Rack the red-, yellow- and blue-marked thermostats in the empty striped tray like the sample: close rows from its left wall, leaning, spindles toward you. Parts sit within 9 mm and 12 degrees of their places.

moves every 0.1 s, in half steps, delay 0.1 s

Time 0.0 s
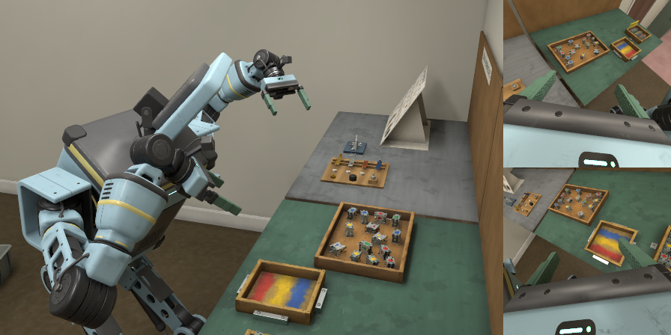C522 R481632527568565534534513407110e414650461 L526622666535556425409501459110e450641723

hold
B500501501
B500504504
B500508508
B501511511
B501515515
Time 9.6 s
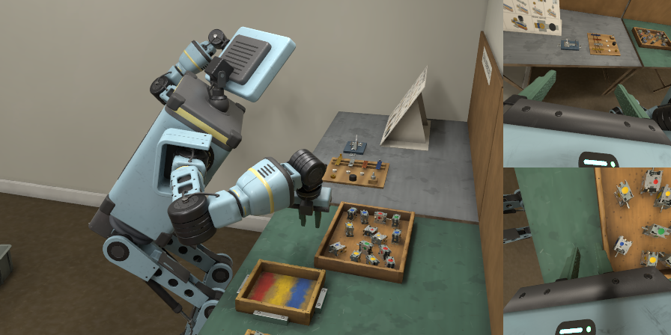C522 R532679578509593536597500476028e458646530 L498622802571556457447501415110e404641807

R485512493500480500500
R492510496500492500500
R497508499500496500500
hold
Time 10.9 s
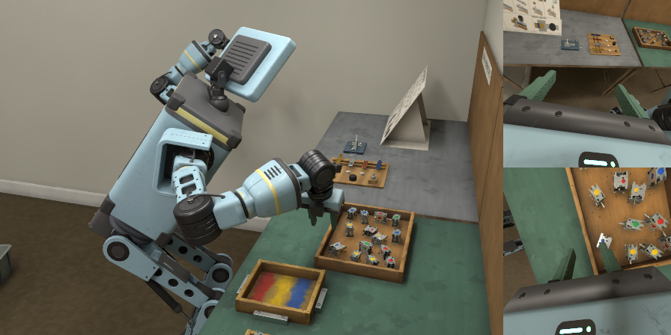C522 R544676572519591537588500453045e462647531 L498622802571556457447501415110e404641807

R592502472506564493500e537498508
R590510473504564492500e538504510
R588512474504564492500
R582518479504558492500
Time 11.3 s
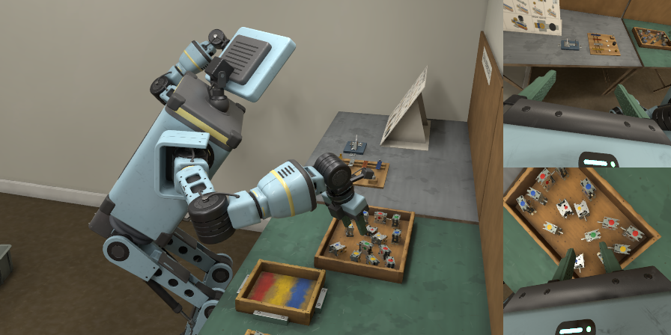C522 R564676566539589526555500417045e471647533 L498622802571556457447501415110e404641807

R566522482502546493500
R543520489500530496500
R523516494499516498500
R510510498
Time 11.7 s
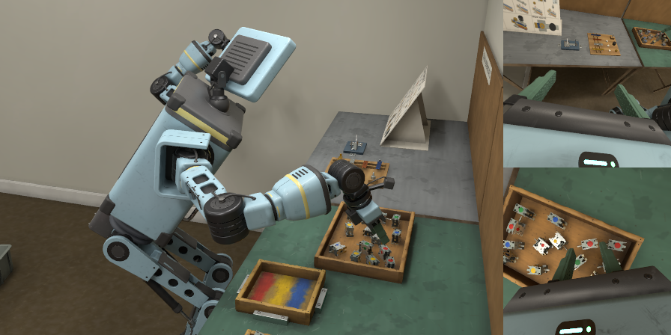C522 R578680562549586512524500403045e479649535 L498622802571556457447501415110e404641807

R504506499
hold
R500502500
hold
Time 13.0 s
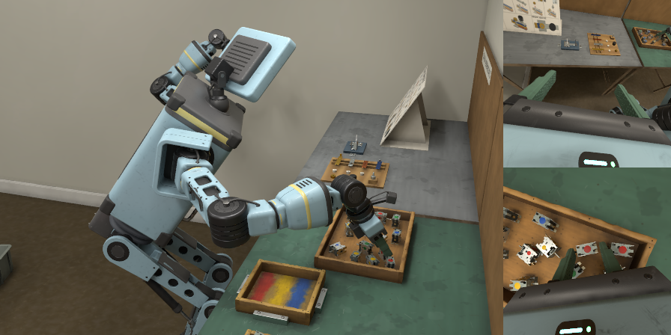C522 R580690562550586510521499402045e479652536 L498622802571556457447501415110e404641807

R500502500
hold
R500496500
R500478500
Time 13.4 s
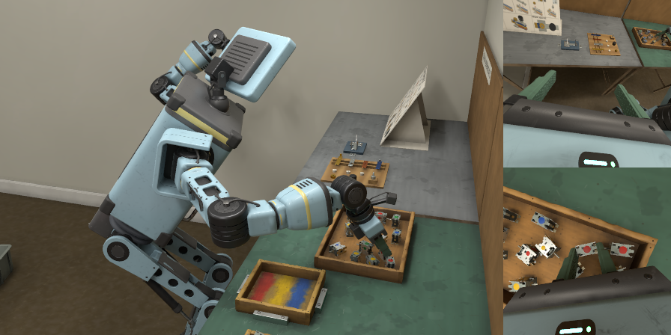C522 R580691562550586510521499402035e479652536 L498622802571556457447501415110e404641807

R497456499502498499490
R485452493503492501500
R464456483505486502500
R437464472510474503500
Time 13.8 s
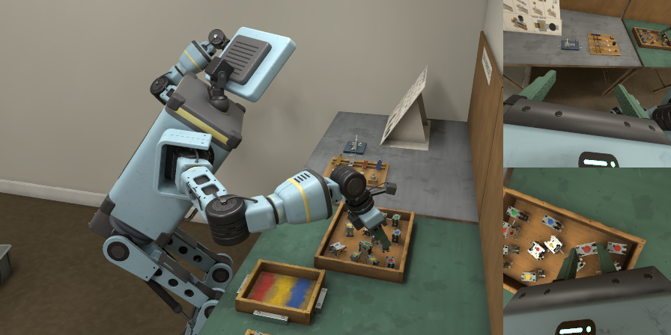C522 R577681560549586515526502404035e477650535 L498622802571556457447501415110e404641807

R413466462512464504500
R400472454515458505500
R395478453515456507500
R394482454514456510500
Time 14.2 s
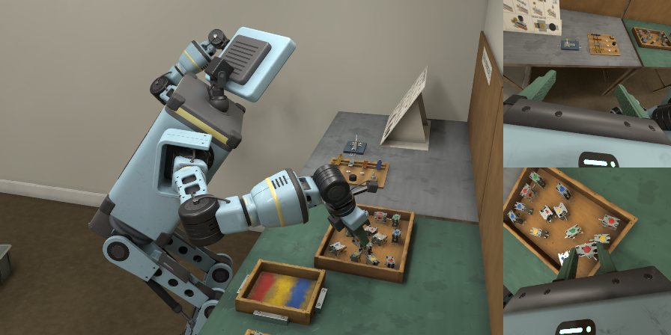C522 R559675552540585534549511414035e464648531 L498622802571556457447501415110e404641807

R393484452513456512500
R391488453513456512500
R391492453511456513500
R391494453509456514500
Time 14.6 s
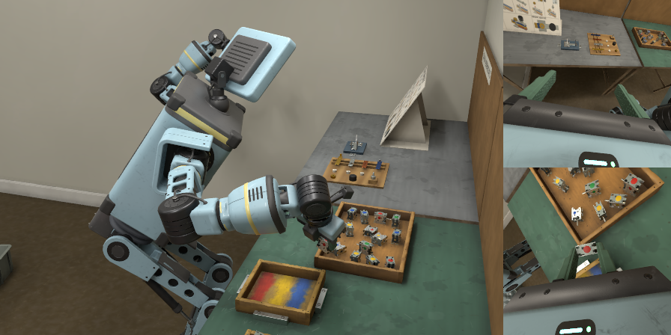C522 R535672542519583552573524436035e453646530 L498622802571556457447501415110e404641807

R397498457507458514500
R432502472506470511500
R467502486503486508500
R483502494500492504500
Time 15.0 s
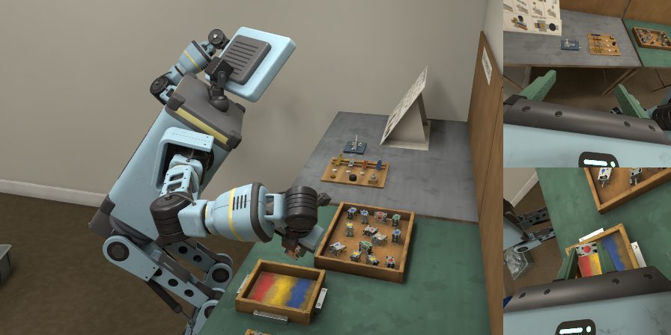C522 R517671534498581559584533457035e448645530 L498622802571556457447501415110e404641807

R485502495501494502500
R485504493501494502500
R485504493501494504500
R485502495501494504500
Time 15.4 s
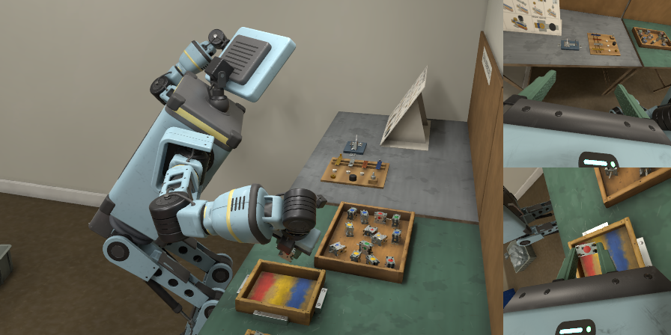C522 R514672533494580559586535462035e448644530 L498622802571556457447501415110e404641807

R485504493501496502500
R482504492501496502500e489488500 Le499500498
R483502494501494502500e492480503
R485502495501494502500e494478502
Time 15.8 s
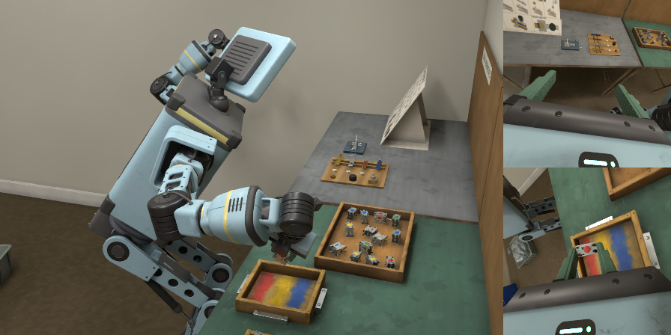C522 R510672532490580560586537465035e447644530 L498622802571556457447501415110e404641807

R483506495501494502500e492484501
R484508497501494502500e492492501
R490506497e494490502
R496504500e498494501
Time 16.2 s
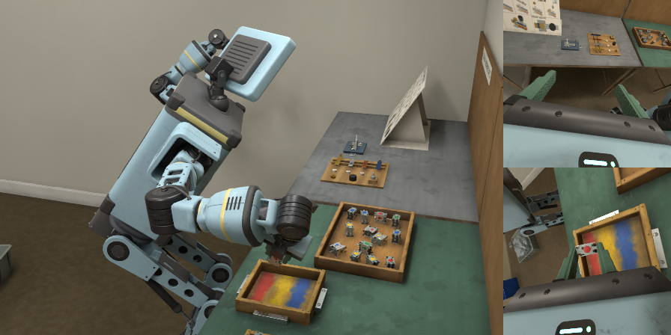C522 R507673531487579559587538469035e445640530 L498622802571556457447501415110e404641807

hold
hold
hold
R501510521
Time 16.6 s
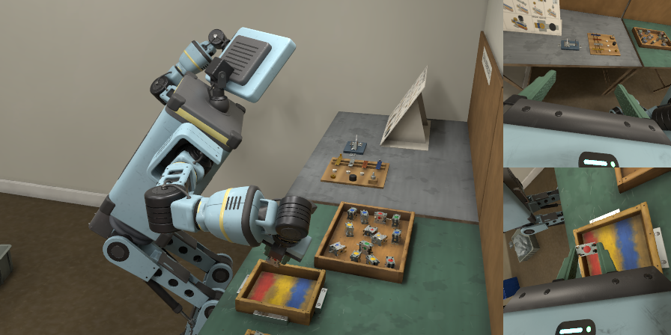C522 R506674531486579559587538469035e444639530 L498622802571556457447501415110e404641807

R503522542
R500530547
R496534542501500502500
R493536526
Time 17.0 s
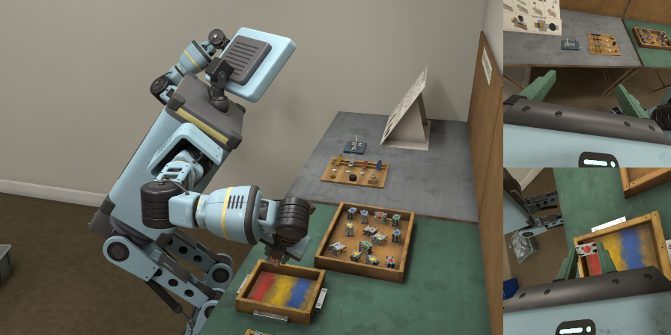C522 R506679539486579559587538469035e441637531 L498622802571556457447501415110e404641807

R488538513
R488534509
R491526505
R493516505
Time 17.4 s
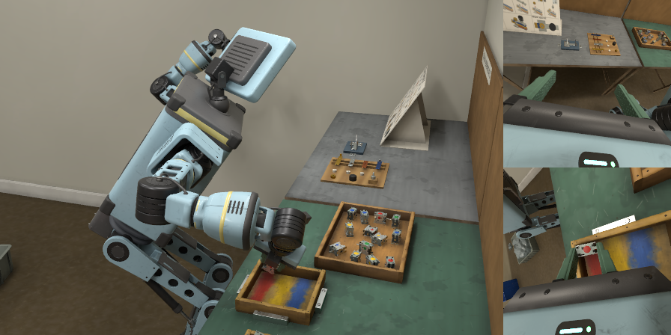C522 R504687542486579559587539469035e439635531 L498622802571556457447501415110e404641807

R497510503500500500510
R499504503500500500506
R500498500
R508480497
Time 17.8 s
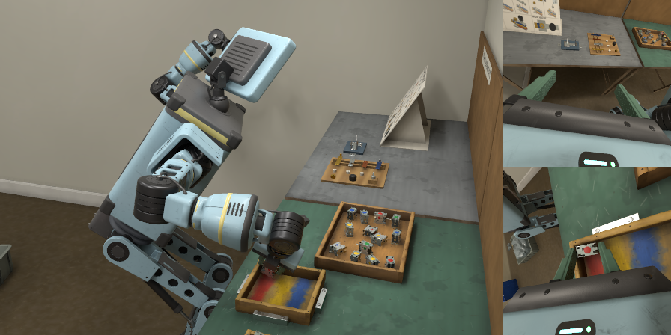C522 R503689543486579559587539470041e438634531 L498622802571556457447501415110e404641807

R518464496
R533458496500510496500
R549458499500522494500
R573464503498536490500
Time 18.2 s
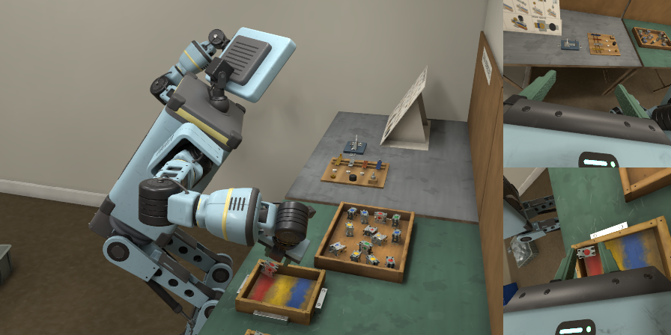C522 R511680542493580560585536462041e441636531 L498622802571556457447501415110e404641807

R594474506497548486500
R603482507496556484500
R605488506494558483500
R607492507492558484500
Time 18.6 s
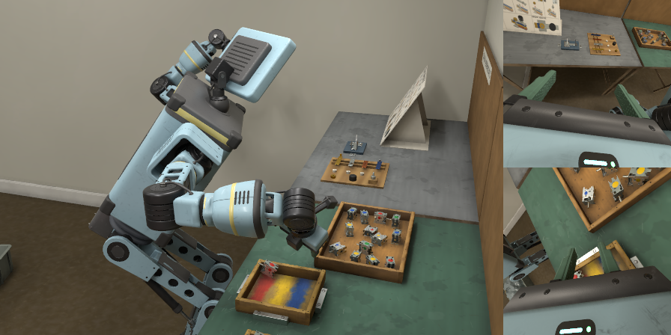C522 R529676543520581556570527435041e443638530 L498622802571556457447501415110e404641807

R606498510490560484500
R606502510488560485500
R606506510487560488500
R605510508486560490500e566560499
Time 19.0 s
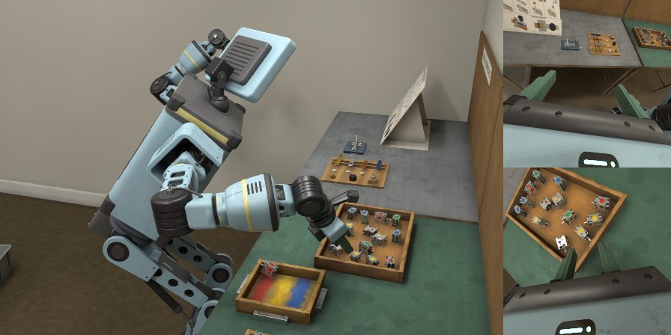C522 R553675545549581533537515408041e448642530 L498622802571556457447501415110e404641807

R603514509486558490500e582562508
R595518510486552490500
R582522508487544494500
R555522503490530497500
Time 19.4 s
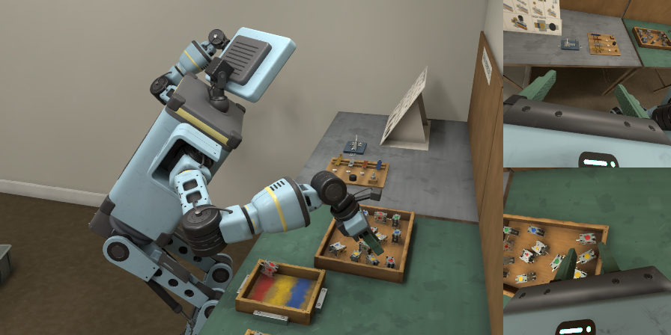C522 R574679547561579502498504400041e465655532 L498622802571556457447501415110e404641807

R530518502493516498500
R511512500496508500500
R504508500
hold
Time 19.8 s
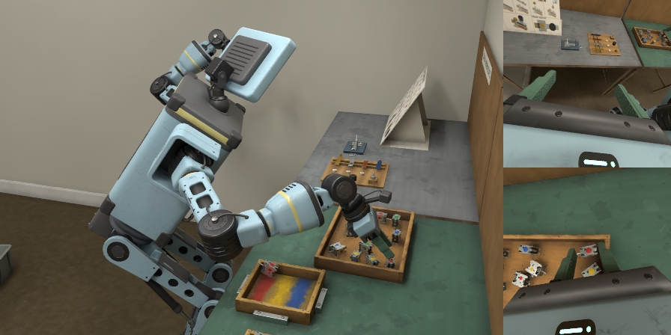C522 R580682547562578491486500401041e474660535 L498622802571556457447501415110e404641807

hold
hold
R504518500
R509534501
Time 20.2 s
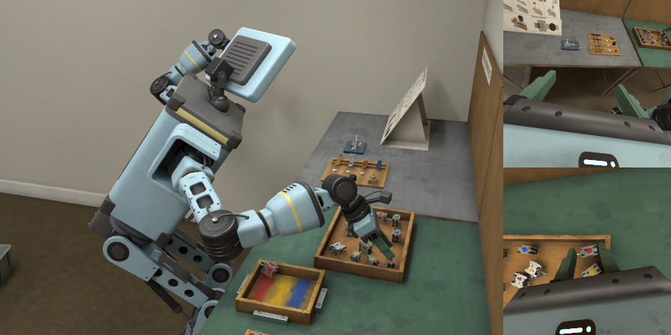C522 R580683547562578491486500401041e474660535 L498622802571556457447501415110e404641807

R511534500
R508524497499500498500
R502516499
R500510500500500500488
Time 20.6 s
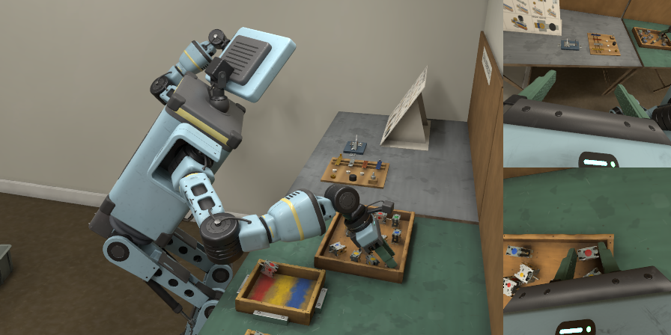C522 R582690547562578491487500401041e475663535 L498622802571556457447501415110e404641807

hold
hold
hold
R500496500
R500476500
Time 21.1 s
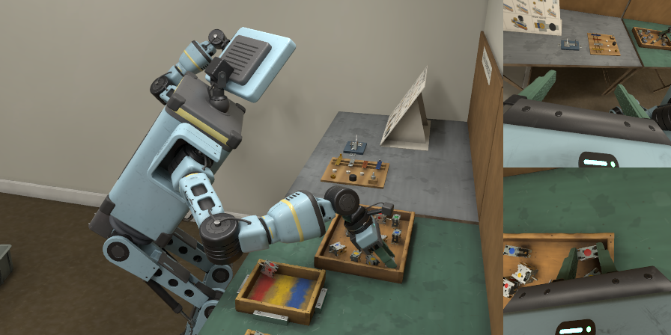C522 R582690547562578491487500401035e475663535 L498622802571556457447501415110e404641807

R497456499502498499490
R482454496504490499500
R462460490506480500500
R435466486509466501500
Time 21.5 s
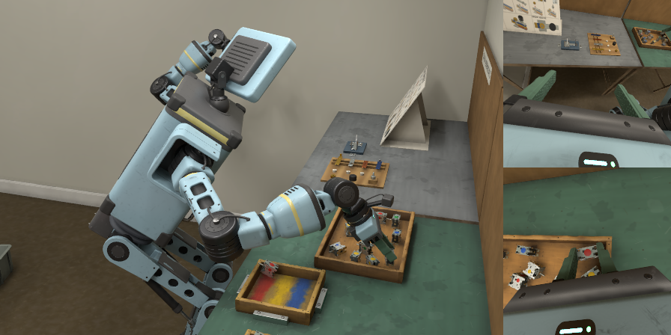C522 R581683547562578494490501401035e474660534 L498622802571556457447501415110e404641807

R412472481513454500500
R401478481515448501500
R401480479514448503500
R398484478515446505500
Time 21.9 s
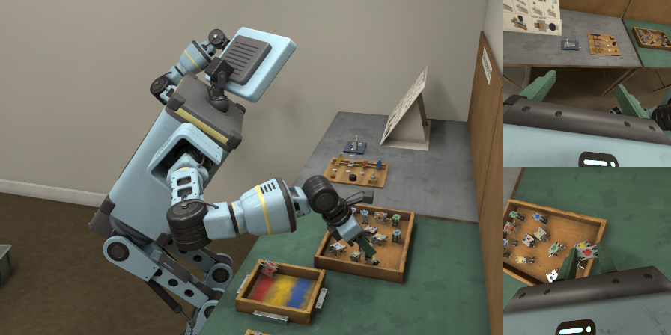C522 R563677543560578520521510403035e455648530 L498622802571556457447501415110e404641807

R394488477515442507500
R389492477515440507500
R389494477514442510500e485494501
R387498478511442513500e497504499
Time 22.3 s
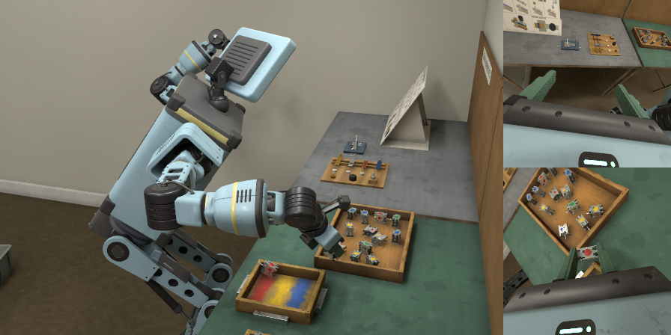C522 R540674538541576551558521421035e443637530 L498622802571556457447501415110e404641807

R388502479509440514500e502506499
R394506479509446514500
R406512483507452512500
R430514489503464509500
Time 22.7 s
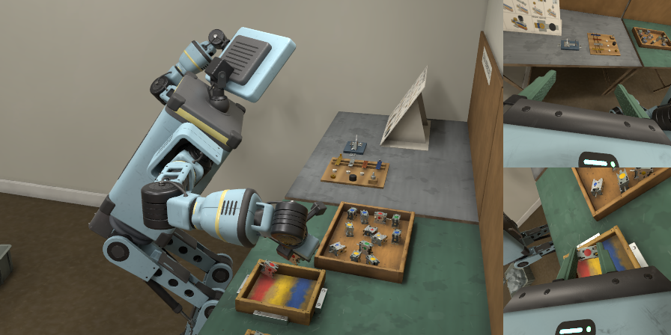C522 R516673534509573568582533453035e442637531 L498622802571556457447501415110e404641807

R457514494501480508500
R480512497500492506500
R491508499501496502500
R496504500
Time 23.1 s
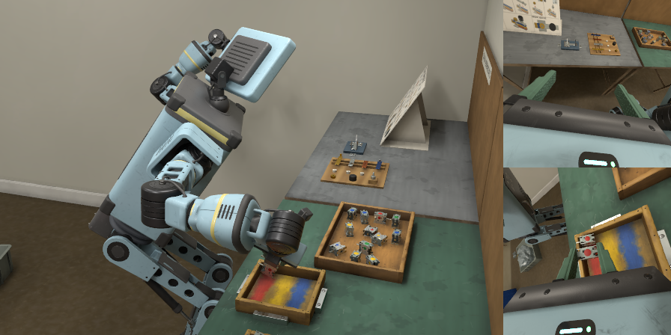C522 R505676532493572569587538469035e441636531 L498622802571556457447501415110e404641807

hold
R500502500
hold
hold
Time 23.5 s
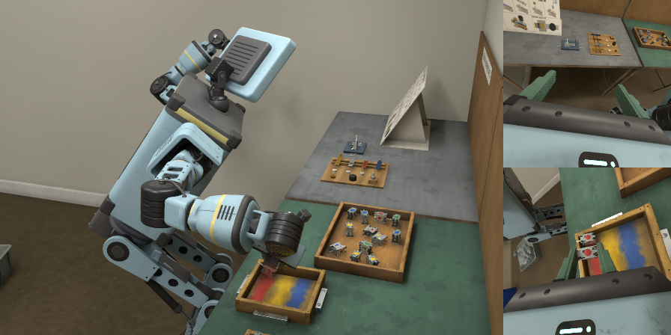C522 R505676532493572569588538470035e441636531 L498622802571556457447501415110e404641807

hold
R502504510498500501500
R506510521
R502516523
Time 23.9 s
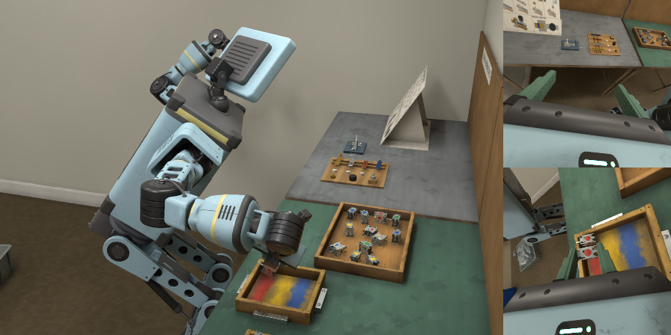C522 R505677534492572569587538470035e441636531 L498622802571556457447501415110e404641807

R497522516
R491528512
R488534509
R488532507
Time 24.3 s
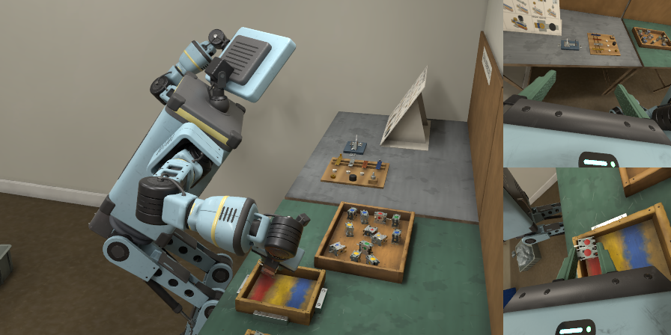C522 R504683537492572569587538470035e439635531 L498622802571556457447501415110e404641807

R490528508
R496518506
R497510503498500501510
R498504501498500501506
